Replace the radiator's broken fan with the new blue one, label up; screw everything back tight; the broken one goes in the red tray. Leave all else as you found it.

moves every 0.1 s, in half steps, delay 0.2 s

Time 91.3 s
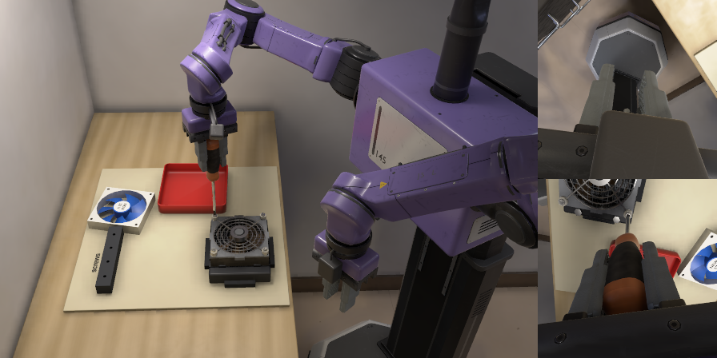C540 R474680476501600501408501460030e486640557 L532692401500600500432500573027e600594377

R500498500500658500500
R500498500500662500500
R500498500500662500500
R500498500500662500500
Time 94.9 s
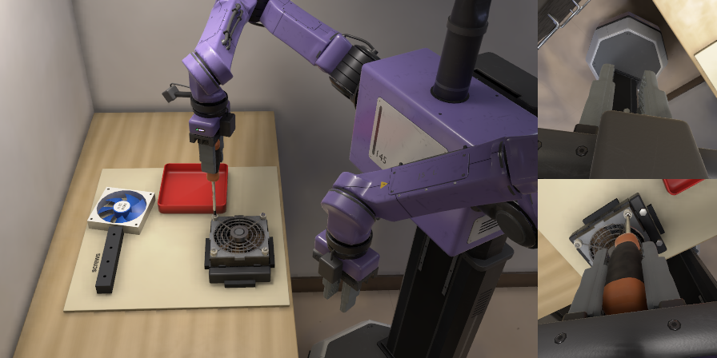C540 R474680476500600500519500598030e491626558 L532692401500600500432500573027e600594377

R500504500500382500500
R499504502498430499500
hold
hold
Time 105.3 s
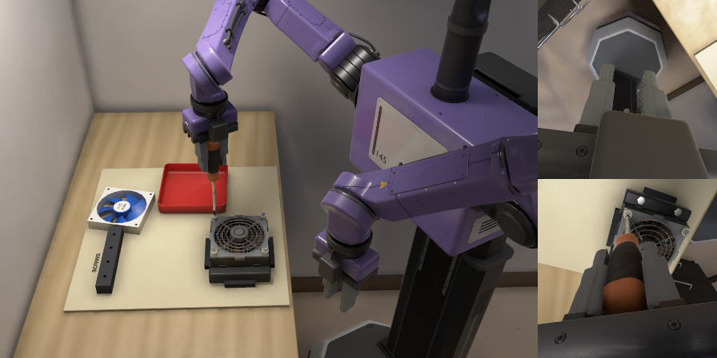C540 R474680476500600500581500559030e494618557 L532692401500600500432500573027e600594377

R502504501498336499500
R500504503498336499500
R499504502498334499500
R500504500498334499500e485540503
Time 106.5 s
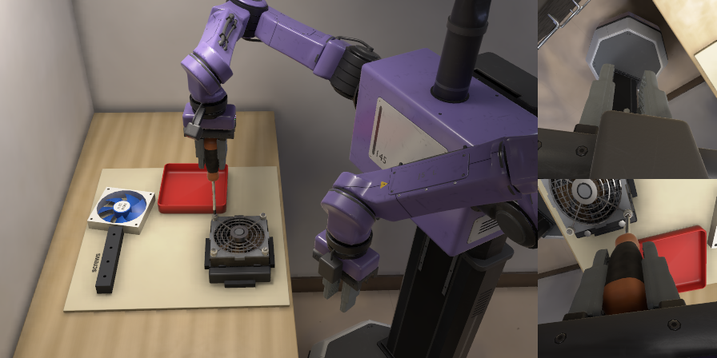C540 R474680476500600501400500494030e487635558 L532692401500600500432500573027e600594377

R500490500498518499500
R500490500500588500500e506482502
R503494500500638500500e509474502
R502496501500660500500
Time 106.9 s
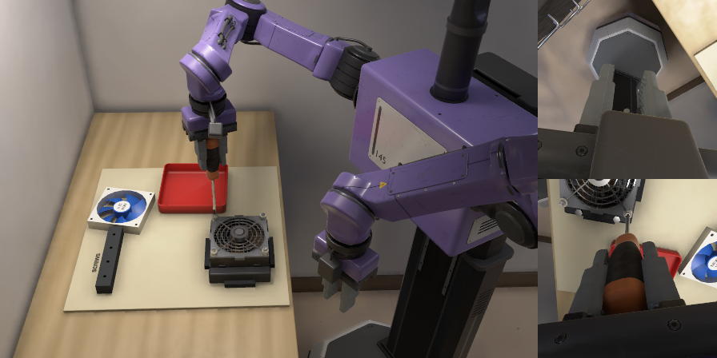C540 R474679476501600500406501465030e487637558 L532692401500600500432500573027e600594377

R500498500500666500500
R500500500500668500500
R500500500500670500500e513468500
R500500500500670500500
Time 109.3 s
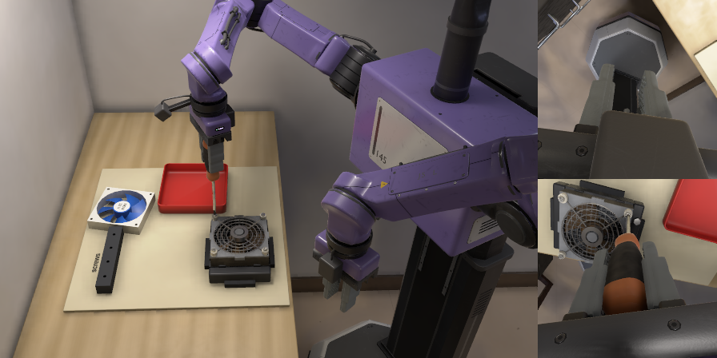C540 R474680476500600500446500584030e490629558 L532692401500600500432500573027e601594377

R500480500500518500500e501494498
R500474500500586500500
R506476500500634500500
R510480501500656500500
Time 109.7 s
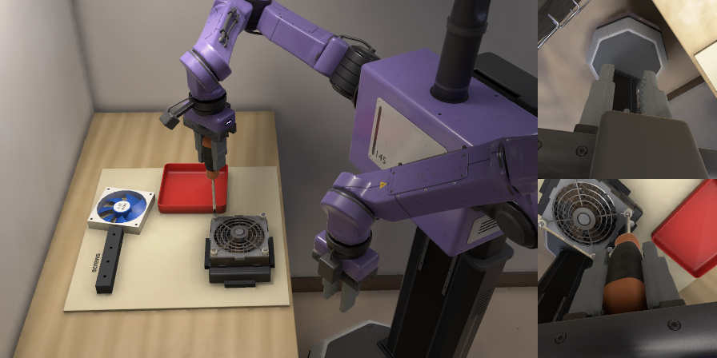C540 R474679476501600500424501565030e489631558 L532692401500600500432500573027e600594377

R518488500500664500500
R526492501500666500500e523458504
R536496501500666500500e527458505
R544498503500666500500e530456505
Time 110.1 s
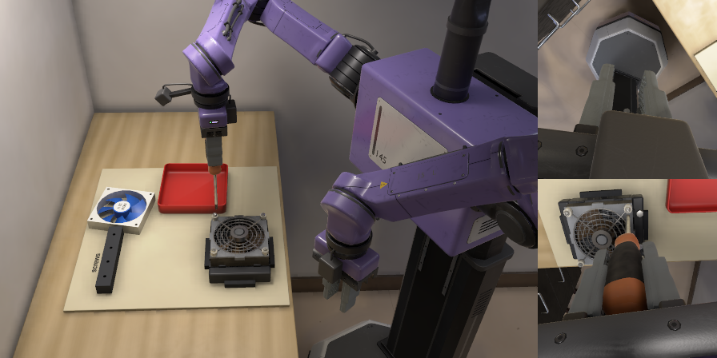C540 R475676476500600499493501600030e492625558 L532692401500600500432500573027e600594377

R551500504500666500500e536450504
R554500504501668498500e540444502
R557498504500668500500e543444499
R560498504501668498500e533458502
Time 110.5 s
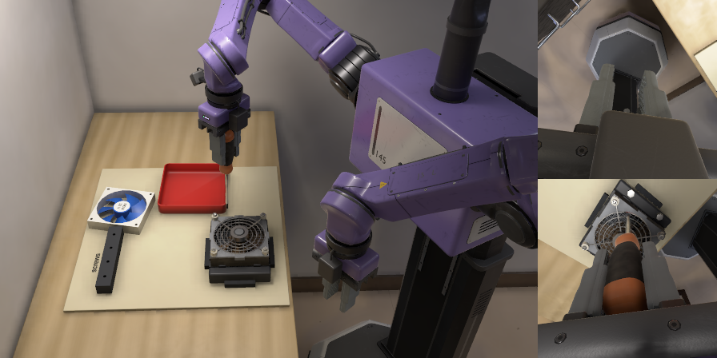C540 R482676476499600499572501569030e496618559 L532692401500600500432500573027e600594377

R560498504500668500500e520478504
R557500504500666500500e508496506
R553500503500666500500e501504508
R547500503500666500500e498508506
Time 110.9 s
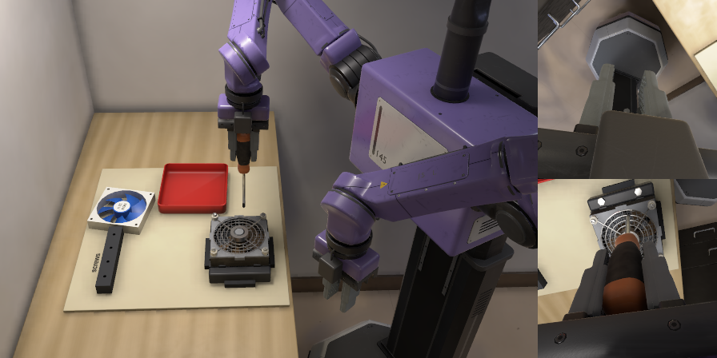C540 R491675477499600500599501488030e502611559 L532692401500600500432500573027e600594377

R540500502498668499500e499504504
R533500502500668500500e497504503
R523500501498668499500e499504502
R514500502500660500500e504496501
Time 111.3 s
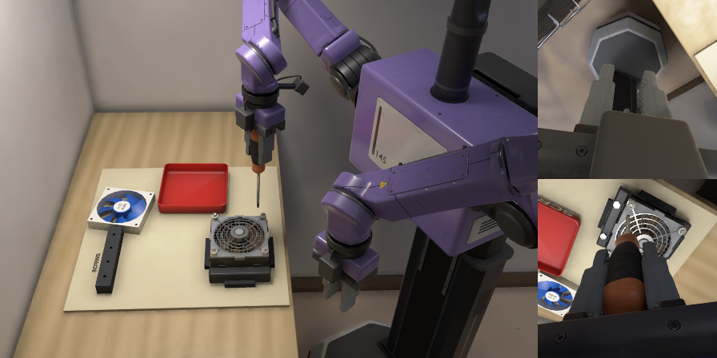C540 R498676477499600501554501416030e502612560 L532692401500600500432500573027e600594377

R507498501500618500500e507492501
R502498501500570500500
R500498500500530500500
hold
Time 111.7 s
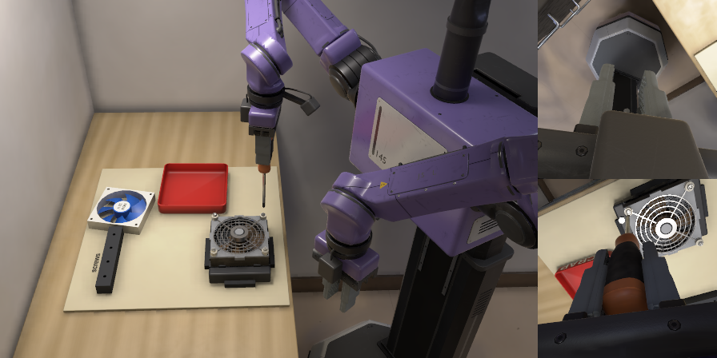C540 R500676477500600501480501402030e502611560 L532692401500600500432500573027e600594377

R500500500
hold
hold
R500508500500494500500
R500516500500488500500
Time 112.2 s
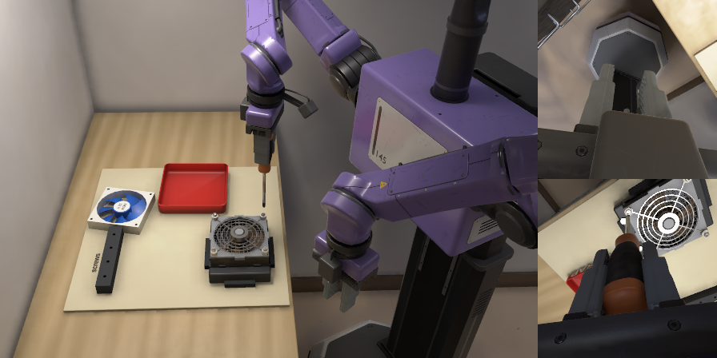C540 R500676477500600501472501404030e502611560 L532692401500600500432500573027e600594377

R500522500500482500500
R500524500500482500500
R500524500500486500500
R501522498500484500500
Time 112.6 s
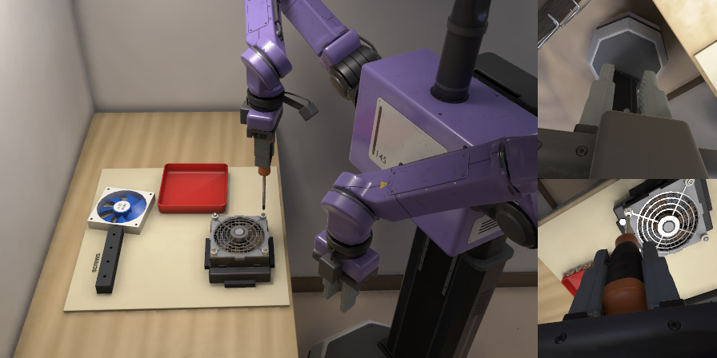C540 R500678477500600501478501403030e502612560 L532692401500600500432500573027e600594377

R501516498500450500500
R500510500500406500500e475536505
R500504500500368500500e469548505
R500504500500348497500
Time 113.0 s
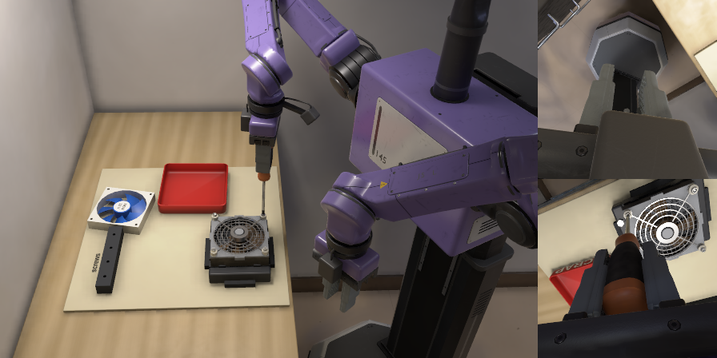C540 R500681477499600501492501400030e500613560 L532692401500600500432500573027e600594377

R500504500500340497500
R500504500500338497500e474548506
R502504501498338499500
R502504501498338499500
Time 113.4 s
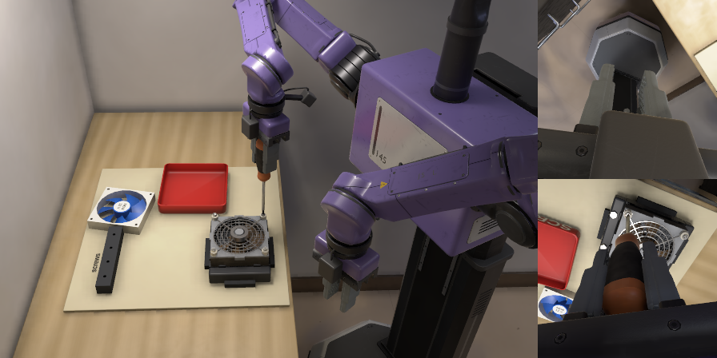C540 R500681477499600501564501423030e496619560 L532692401500600500432500573027e600594377

R500504500498338499500e480546502
R500504500501338498500
R500504500500338500500
R500504500500338500500e483540499
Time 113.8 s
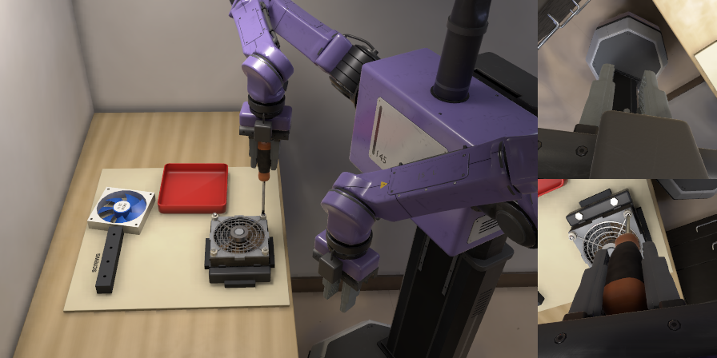C540 R500681477499600500600501497030e493626561 L532692401500600500432500573027e600594377

R502504501500338500500
R500504500498338499500
R500504500498338499500
R500504500501338498500e484538497
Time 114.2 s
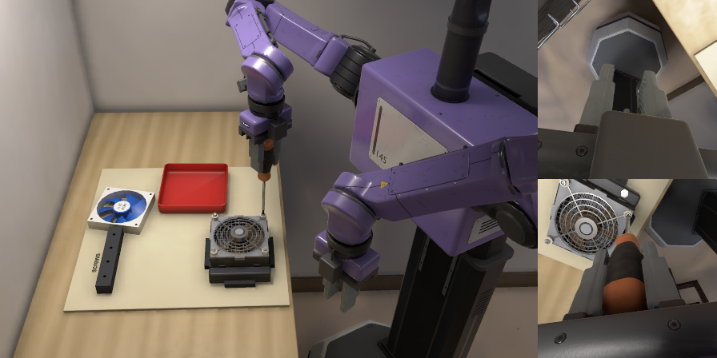C540 R500681477499600499568501573030e490631561 L532692401500600500432500573027e600594377

R501504498500338500500
R503504500500338500500
R502504501498338499500
R502504501498338499500e489536491
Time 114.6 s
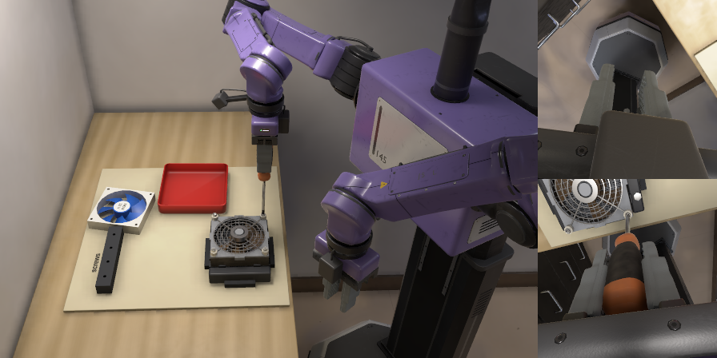C540 R500681477500600500491500600030e488636560 L532692401500600500432500573027e600594377

R500504500500338497500
R500504500501338498500
R500504500501338498500e486542488
R502504501498338499500
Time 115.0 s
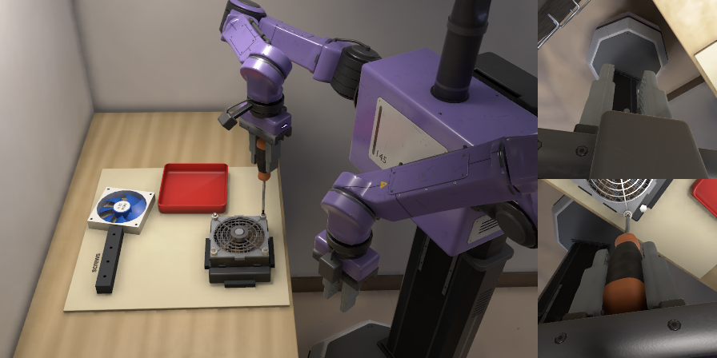C540 R500681477500600500419500559030e486641559 L532692401500600500432500573027e600594377

R502504501498338499500
R502504501498338499500
R500504500500336497500e489548485
R500504500501344498500
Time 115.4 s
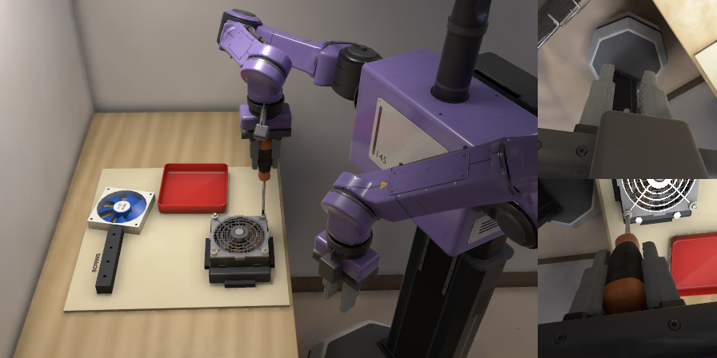C540 R500681477500600501402500478030e485646557 L532692401500600500432500573027e600594377

R500498500501384498500
R500492500498438499500
R502490501498518499500
R502490501498584499500
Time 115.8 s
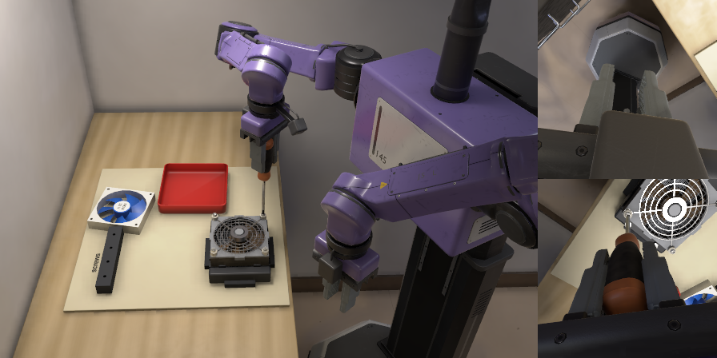C540 R500681477499600501443501418030e483652554 L532692400500600500432500573027e600594377

R501494498500632500500
R501496498500652500500e510460513
R500498500500660500500
R500498500500660500500
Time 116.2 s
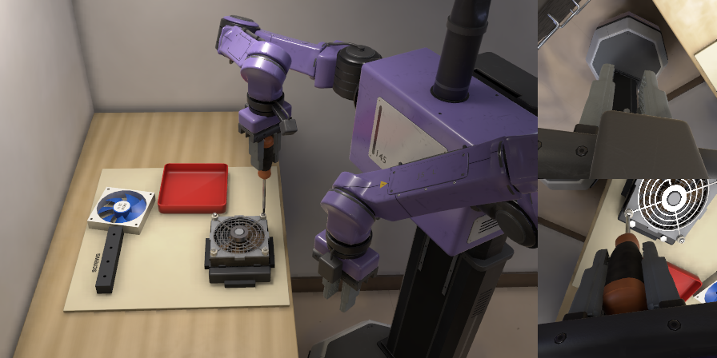C540 R500680477500600501417501445030e484649556 L532692401500600500432500573027e600594377

R500500500500662500500
R500500500500662500500e512466513
R500500500500662500500
R500498500500662500500
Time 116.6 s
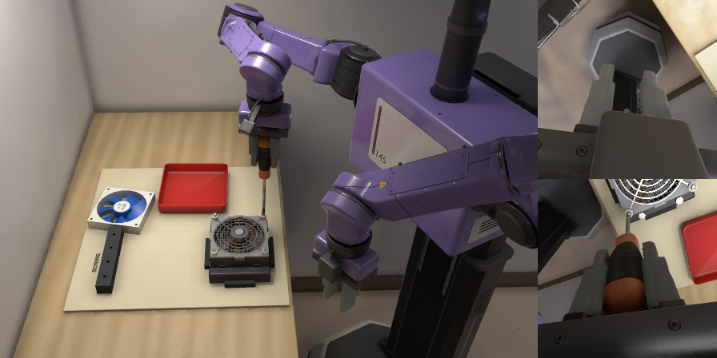C540 R500679477501600500403501526030e485643558 L532692401500600500432500573027e600594377

R500498500500662500500e512470508
R500498500500662500500
R500500500500662500500
R500500500500662500500
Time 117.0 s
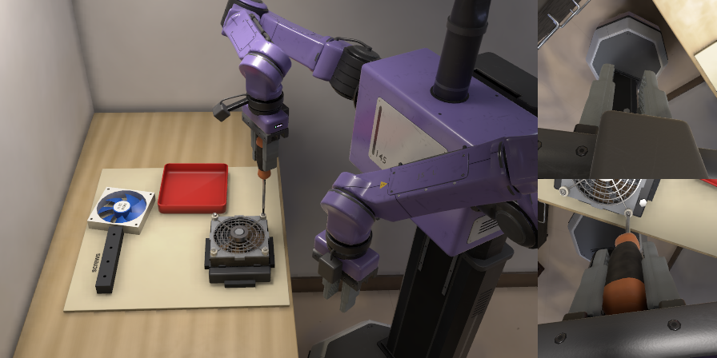C540 R500679477501600499456501590030e487638560 L532692401500600500432500573027e600594377

R500500500500662500500e513470503
R500498500500662500500
R500498500500662500500
R500498500501662498500
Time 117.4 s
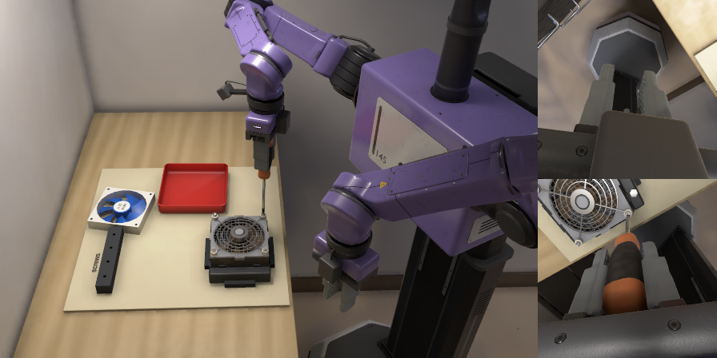C540 R500680477500600499539501592030e490633561 L532692401500600500432500573027e600594377

R500500500501662498500e516464500
R500500500501662498500
R500500500500664500500
R500500500500656500500e518464500
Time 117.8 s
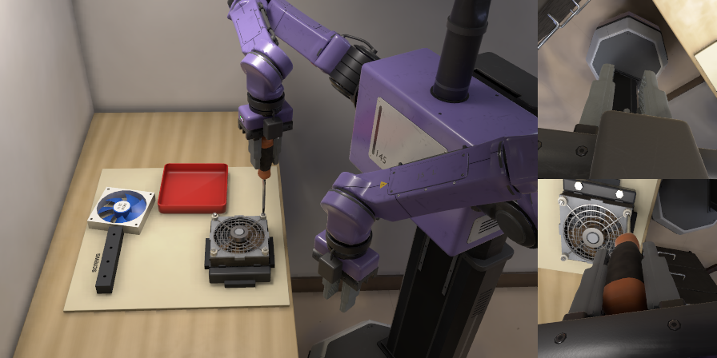C540 R500679477500600499595500531030e492628561 L532692401500600500432500573027e600594377

R500506500500616500500
R500512500500560500500
R500512500500480500500
R501508498500414500500e487524500
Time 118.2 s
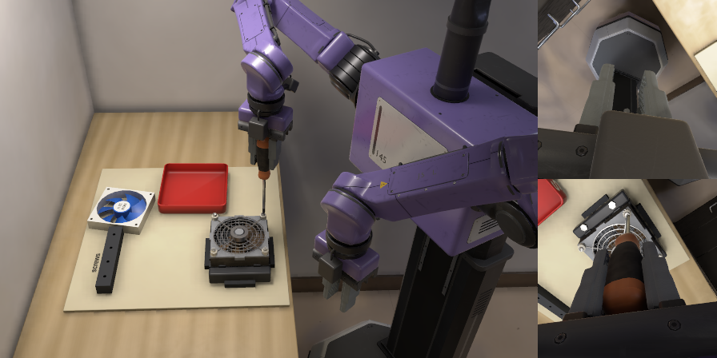C540 R500680477499600500590501457030e495622561 L532692401500600500432500573027e600594377

R503506500500368500500e482538500
R502504501501348498500
R502504501500340497500
R502504501500336497500e482542500
